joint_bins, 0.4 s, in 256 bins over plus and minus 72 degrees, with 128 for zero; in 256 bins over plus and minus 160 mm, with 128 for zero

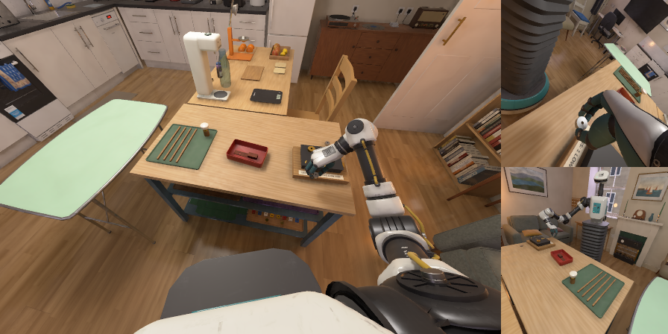R joints 25 38 92 78 -108 -73, 438 -345 860, 0 0 -100, 1 100 0, 19, tips 15 30 124, 23 65 126, 6 63 125, -10 42 56, -22 41 51. Torso joints 331. Base. Head -9 50. Camera 89 -17 1424, 60 -9 -79, -15 -99 0

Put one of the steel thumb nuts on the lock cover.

156 112 95 104 123 116 11 129 129 127 128 126 127 128 127 128 127 129 127 128 128 128 128 128 128 128 128 128
